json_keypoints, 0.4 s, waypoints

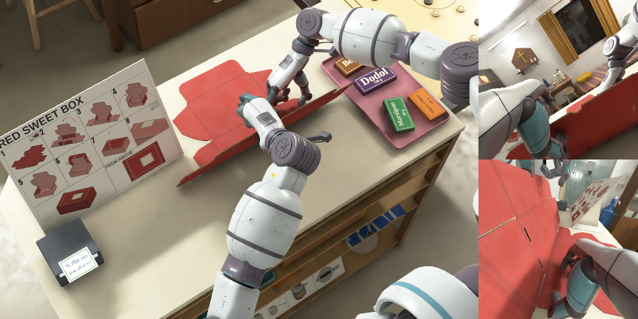R 821 -85 9, -36 6 -93, 14 99 1, 34, tips 23 21 138, 23 96 141, 9 55 93. L 740 101 181, 42 0 -91, -91 0 -42, 35, tips 23 -21 139, 23 -96 141, 8 -55 93. Base. Camera -32 662 1627, 42 -29 -86, -55 -84 1
{"right": {"points": [864.6, -91.7, 120.6, 817.2, -111.4, 8.8, 824.6, -57.9, 9.3], "thumb": [23.1, 20.9, 138.2], "index": [23.1, 95.9, 140.8], "middle": [8.7, 54.6, 92.9]}, "left": {"points": [690.3, 100.9, 290.4, 715.5, 100.7, 170.0, 765.1, 100.8, 192.7], "thumb": [22.9, -20.5, 138.9], "index": [23.0, -96.5, 141.3], "middle": [8.5, -54.6, 93.0]}, "base": [0.0, 0.0, 0.000]}

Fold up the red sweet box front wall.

{"right": {"points": [863.7, -91.5, 106.7, 815.4, -112.3, -4.4, 822.4, -59.3, -4.5], "thumb": [18.9, 22.6, 138.9], "index": [22.1, 96.4, 142.4], "middle": [8.6, 54.2, 92.7]}, "left": {"points": [642.8, 100.1, 259.2, 671.3, 99.8, 139.5, 720.1, 99.9, 163.5], "thumb": [23.0, -20.5, 139.8], "index": [22.9, -96.3, 141.2], "middle": [8.5, -54.2, 92.8]}, "base": [0.0, 0.1, 0.000]}
